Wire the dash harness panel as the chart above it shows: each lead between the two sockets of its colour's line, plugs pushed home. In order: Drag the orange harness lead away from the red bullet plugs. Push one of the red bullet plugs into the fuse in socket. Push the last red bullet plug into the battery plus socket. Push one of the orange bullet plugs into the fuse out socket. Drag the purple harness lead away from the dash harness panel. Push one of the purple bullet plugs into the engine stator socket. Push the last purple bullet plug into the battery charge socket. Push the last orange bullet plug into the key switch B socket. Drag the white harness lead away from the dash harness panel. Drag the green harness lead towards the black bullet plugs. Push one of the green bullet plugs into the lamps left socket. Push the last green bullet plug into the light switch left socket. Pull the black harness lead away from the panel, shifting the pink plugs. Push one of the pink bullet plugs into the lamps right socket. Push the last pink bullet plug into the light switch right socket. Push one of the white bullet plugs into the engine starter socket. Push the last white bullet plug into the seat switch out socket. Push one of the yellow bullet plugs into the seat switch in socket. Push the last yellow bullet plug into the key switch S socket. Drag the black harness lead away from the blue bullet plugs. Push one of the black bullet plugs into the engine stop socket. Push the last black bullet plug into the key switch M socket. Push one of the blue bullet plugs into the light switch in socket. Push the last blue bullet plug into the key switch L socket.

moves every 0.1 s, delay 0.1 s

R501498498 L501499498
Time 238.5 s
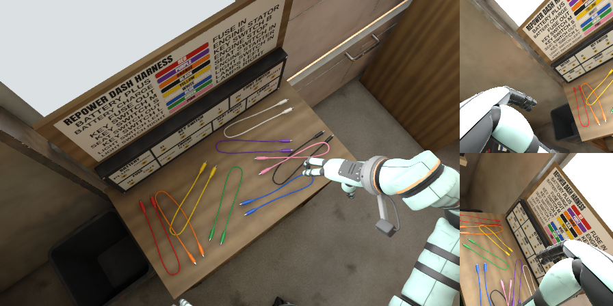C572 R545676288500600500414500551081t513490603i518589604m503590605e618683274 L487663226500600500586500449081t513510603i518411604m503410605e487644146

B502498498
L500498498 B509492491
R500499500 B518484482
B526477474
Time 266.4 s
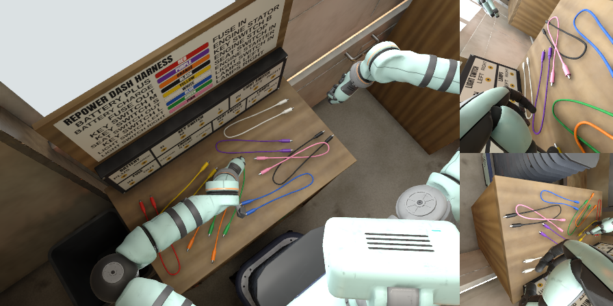C572 R570727369491577563445549432011t514523590i515556591m505537562e650672327 L494750313471595515445497416036t513494597i513427598m505464563e440686241

L451501480514503509500t501491497i501510496
L447502479515504508500t501489499i501509499e482508442
L448502479514505506500e488504442
L450503480512506504500i500505500e493501445
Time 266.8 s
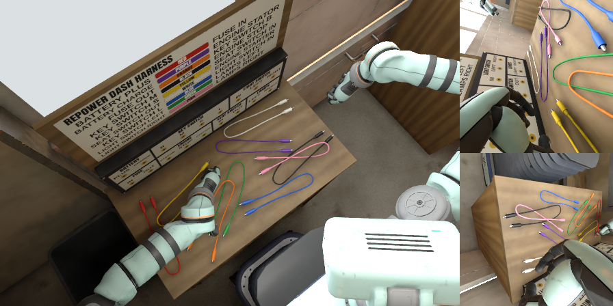C572 R570726369491577564445549432011t514523590i515556591m505537562e650672327 L474750306460585534441505419019t514482590i514438591m505464563e432688220

L452503481510508503500t500502500i500501500
L455502483506509502500i501504499m500500499
L458502484504510501500t500501500i500502500m499500500
L461502486501513501500t499500500i500501500
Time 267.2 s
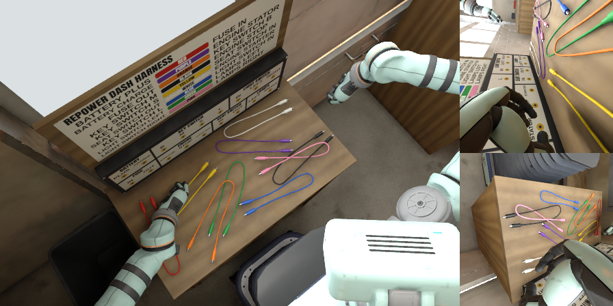C572 R570726369491577564445550432011t514523590i515556591m505537562e650672328 L453751298462577551432513428014t514480590i514442591m505464562e430687198

L464502487498514502500t500497499i500502499m500500499
L468501489496515503500t500498500i500500501m501500500
L472503490493516505500i500501500
L478510491492514505500t501496499i501504499m500500499
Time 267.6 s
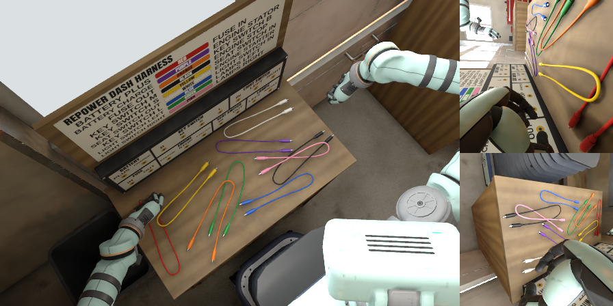C572 R570726369491577564446550432011t514523590i515556591m505537562e650672328 L437752293471576557418510444012t514478590i515445591m505464562e431675198

L486517494493510504500t500499500i500499500m500500501
L493516497496506502500i500499500
L498511499m500500501
L500505499
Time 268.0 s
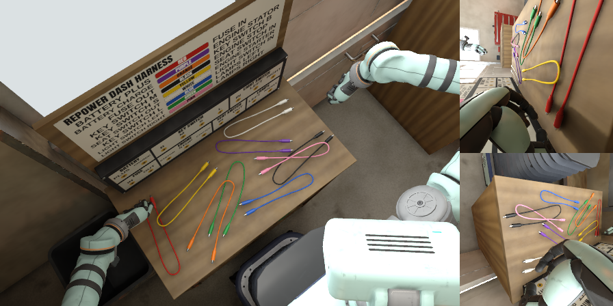C572 R570727369491577564446550432011t514523590i515556591m505537562e650672328 L429759290476580555409501458010t514476590i515445591m506464562e432674206

L501500499
hold
hold
hold
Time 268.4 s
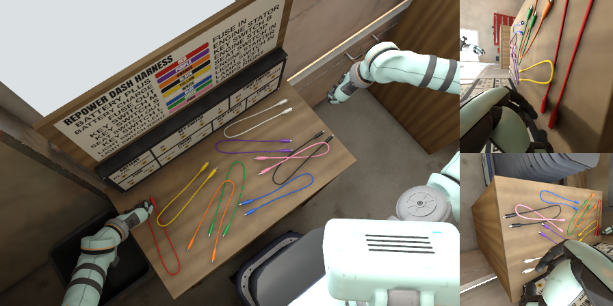C572 R570726369491577564446550432011t514523590i515556591m505537562e650672327 L429761290476580555409501458010t514477590i515444591m505464563e431675206

hold
L501498500500500501500
hold
hold
hold
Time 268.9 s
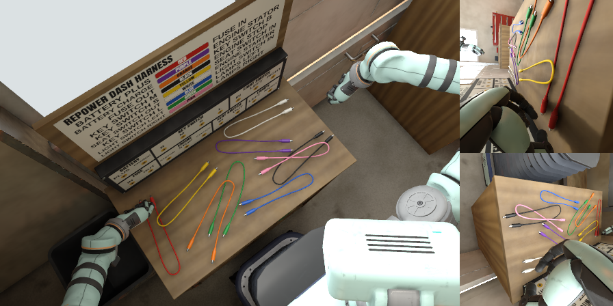C572 R570726369491577564446550432011t514523590i515556591m505537562e650672328 L430760290475580555409500458010t514477590i515444591m505464563e431674206

L501503499501499499500
L502508498501499498500
L502511498
L502512498
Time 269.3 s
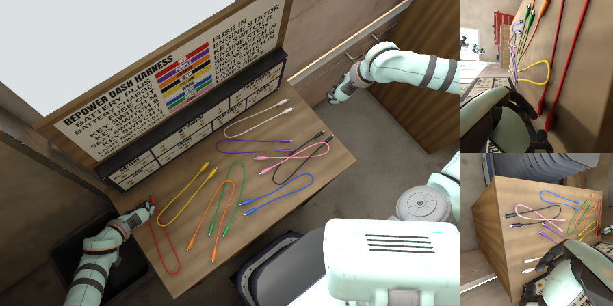C572 R570726369491577564446550432011t514523590i515556591m505537562e650672328 L430763290476580555410502457010t514477590i515444591m505464563e431676206

L503510500
L504506501
L505504501
L504502501
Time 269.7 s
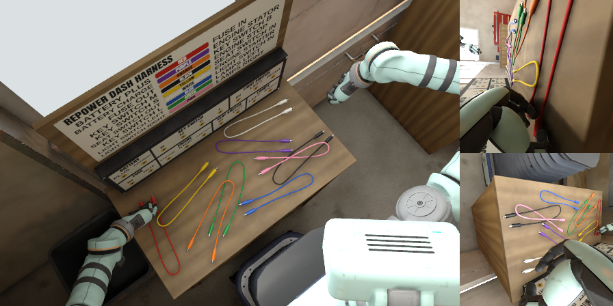C572 R570726369491577564446550432011t514523590i515556591m505537562e650672328 L431768290476580555410502457010t514477590i515444591m505464563e431680207

L503501500
hold
Lt502500501i500499501
hold
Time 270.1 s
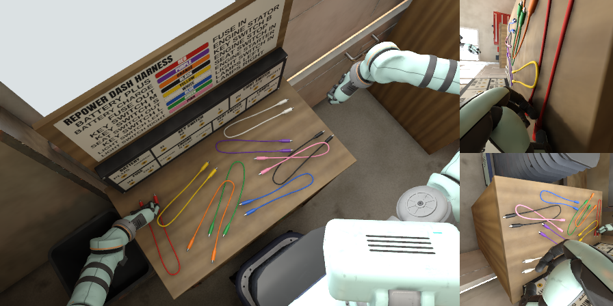C572 R570726369491577564446550432011t514523590i515556591m505537562e650672328 L432768291476580555410502457010t513477590i515445591m505464563e430681207

Lt502498500i500502501
Lt501495501i500504501
Lt501495500
Li500505500
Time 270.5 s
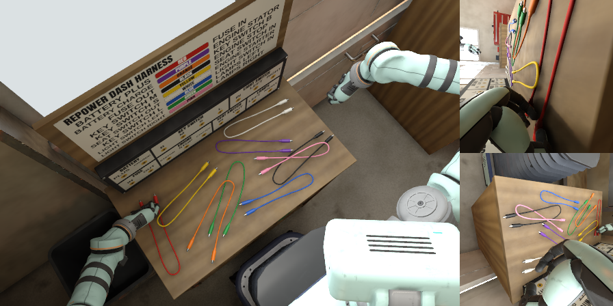C572 R570726369491577564445550432011t514523590i515556591m505537562e650672328 L432768291476580555410502457007t514475590i515446591m505464563e430681208

Li501505500
Li501505500
Lt501504500i501505500
hold
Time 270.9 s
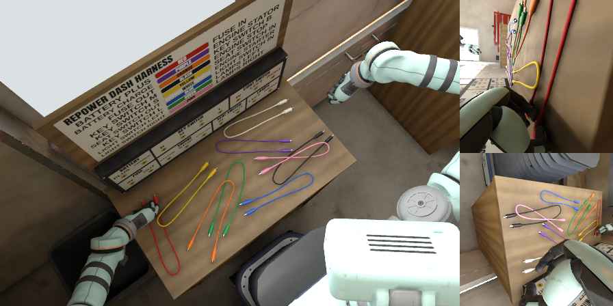C572 R570727369491577564445549432011t514523590i515556591m505537562e650672328 L433768291476580555410502457003t514472590i515450591m505464563e430681208

Lt501500500i500501500
Lt500495499i500502499m500500498
Lt501492498i501504498m500500497
Li501505497
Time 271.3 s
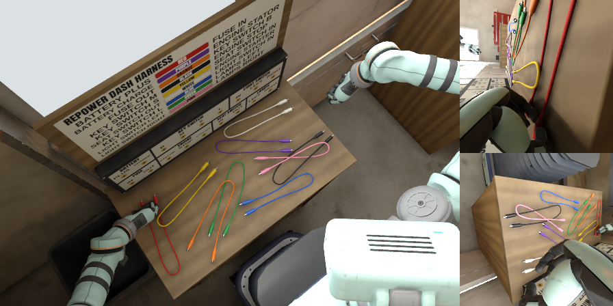C572 R570726369491577564445549432011t514523590i515556591m505537562e650672328 L432768291476580555410502457002t514473590i515452591m506464562e430681208

Lt501494498i501506497m500500497
Lm500500497
hold
Lm500500497
hold
